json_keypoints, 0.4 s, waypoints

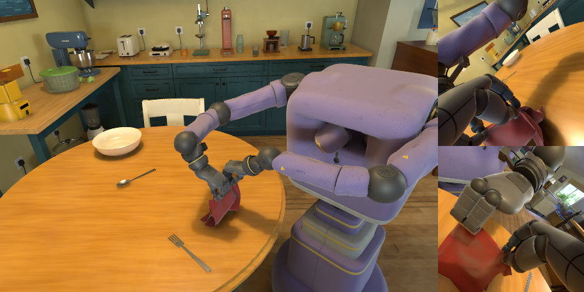R 563 -208 123, 0 -1 -100, -23 97 -1, 0, tips 17 32 106, 26 43 106, 7 43 106. L 478 -226 123, 7 -24 -97, -22 94 -25, 0, tips 16 -33 106, 26 -44 107, 7 -44 107. Camera 1027 314 699, -59 -64 -49, -72 69 -4
{"right": {"points": [563.6, -206.9, 243.4, 565.7, -217.3, 123.5, 561.2, -197.8, 123.4], "thumb": [17.4, 32.4, 105.6], "index": [26.3, 43.1, 106.2], "middle": [7.2, 43.1, 106.2]}, "left": {"points": [470.1, -197.0, 239.0, 476.1, -216.9, 120.4, 480.5, -235.8, 125.5], "thumb": [15.6, -33.3, 106.0], "index": [26.3, -44.0, 106.5], "middle": [7.2, -44.0, 106.5]}}

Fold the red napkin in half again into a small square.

{"right": {"points": [555.4, -157.1, 203.7, 557.7, -167.6, 83.7, 553.1, -147.8, 83.6], "thumb": [21.5, 67.9, 85.0], "index": [26.3, 21.2, 90.4], "middle": [7.2, 30.2, 99.4]}, "left": {"points": [465.6, -158.0, 201.7, 468.2, -166.9, 81.6, 472.6, -186.1, 84.8], "thumb": [21.6, -70.2, 84.0], "index": [26.3, -21.1, 90.7], "middle": [7.2, -30.1, 98.6]}}
